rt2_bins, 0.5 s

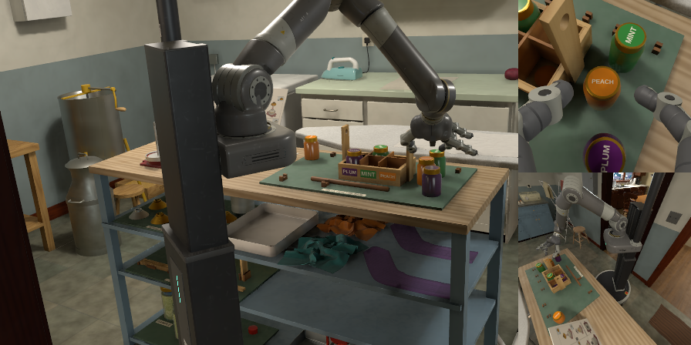R 657 47 139, 40 59 -71, 83 -55 1, 62, tips 0 -44 176, 30 119 162, 0 41 178, -30 125 157. Base. Camera -437 -1302 645, 35 88 -31, 92 -40 -8

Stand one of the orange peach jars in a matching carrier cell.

0 135 139 105 128 128 128 150 128 128 128 128 129 127 128 128 128 128 128 128 128 128 128
